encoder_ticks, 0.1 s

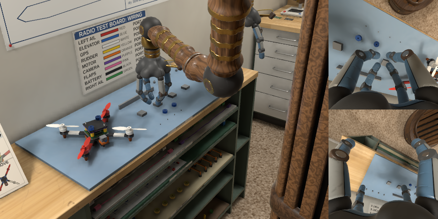R joints 71 46 -89 105 47 -101 -60, 602 -354 1061, 0 0 -100, 0 100 0, 195, tips 0 -110 179, 109 0 179, 0 109 179, -109 0 179. L joints -55 19 51 90 -15 -101 -2, 619 97 949, 0 0 -100, -100 7 0, 31, tips 0 25 179, 25 0 179, 0 -25 179, -25 1 179. Torso joints 631. Base. Camera -449 736 1598, 73 -47 -49, -55 -83 -3
2850,2567,1033,3240,2579,901,1362,195,0,-110,179,109,0,179,0,109,179,-109,0,179,1426,2259,2632,3069,1883,898,2024,31,0,25,179,25,0,179,0,-25,179,-25,1,179,631,0,0,2048

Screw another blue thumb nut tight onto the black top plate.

2850,2567,1033,3240,2579,902,1362,195,0,-110,179,109,0,179,0,109,179,-109,0,179,1386,2299,2662,3026,1846,924,2287,31,0,25,179,25,0,179,0,-25,179,-25,0,179,631,0,0,2048
